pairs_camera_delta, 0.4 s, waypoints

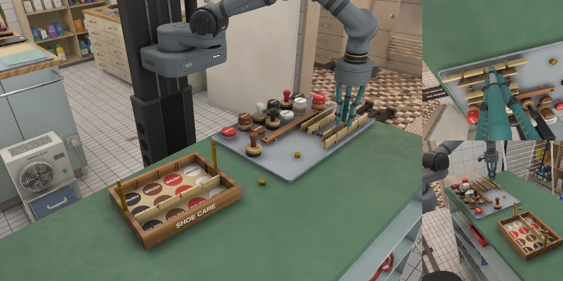R 426 -64 1074, 5 84 53, -33 52 -79, 21. Base. Camera 602, -5 -85 -53

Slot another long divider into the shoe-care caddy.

position x=+1 y=+24 z=+15 rotation rx=+0.0 ry=-0.4 rz=-0.2
